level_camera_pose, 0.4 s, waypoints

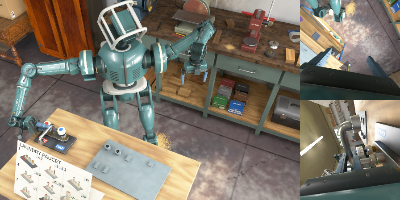R -572 1256 991, 97 -3 -24, 3 100 1, 17. L 226 1060 1158, 0 100 0, 99 0 17, 110. Base. Camera 1384, -1 72 69, 100 1 0
R357814498597497476503600501017 L557765540500600500599500517110 B500500500

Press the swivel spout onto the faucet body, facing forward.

R357817498597498476502600501000 L556765539
